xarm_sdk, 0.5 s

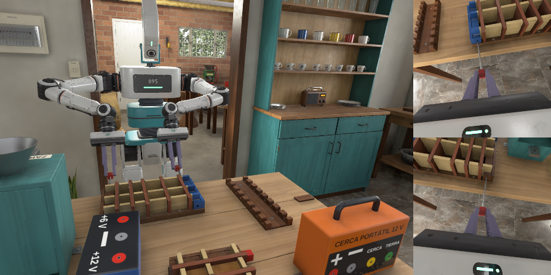R 581 -233 38, 56 0 -83, 0 -100 0, 19. L 581 32 38, 57 0 -82, -1 -100 0, 19. Base. Camera 1539 -187 486, -89 33 -31, 33 94 4
right.set_servo_cartesian([581.3, -233.0, 37.9, 179.8, -34.4, 0.1])
right.set_gripper_position(126)
left.set_servo_cartesian([580.9, 31.9, 37.7, -179.8, -35.0, -0.5])
left.set_gripper_position(126)
base.move(0.0, 0.0, 0.0)

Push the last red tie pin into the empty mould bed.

right.set_servo_cartesian([664.7, -233.4, 38.0, 179.9, -35.0, 0.3])
right.set_gripper_position(1)
left.set_servo_cartesian([665.2, 32.6, 37.7, -180.0, -35.8, -0.5])
left.set_gripper_position(0)
base.move(0.1, 0.0, 0.0)
